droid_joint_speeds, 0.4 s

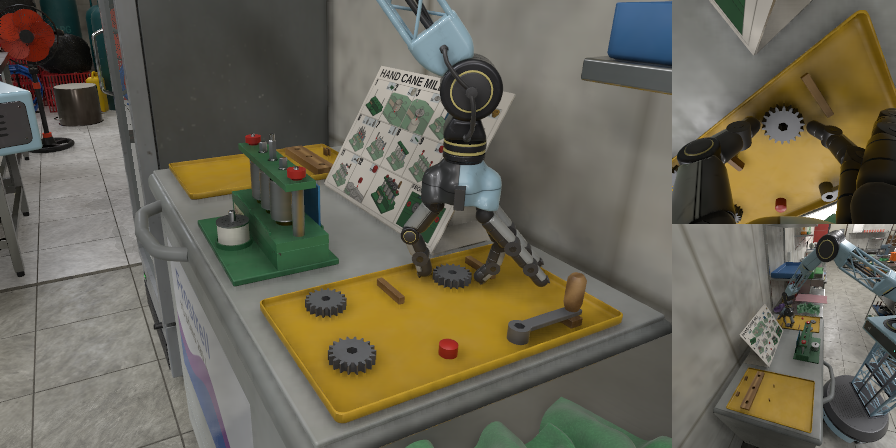R joints 37 57 -11 87 16 38 4, 601 -521 887, 0 0 -100, 51 -86 0, 63, tips 0 -45 176, 30 122 159, 0 42 178, -30 125 157. Torso joints 630. Base. Camera -67 -924 1286, 65 65 -39, 70 -71 0

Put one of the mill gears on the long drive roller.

[0.00, 0.00, 0.00, -0.01, 0.00, 0.01, 0.01, 0.63, 0.000, 0.015, 0.000, 0.000, 0.000, 0.000, 0.000, -0.015, 0.000, 0.000, 0.000, 0.000, 0.000, 0.000, 0.000, 0.000]
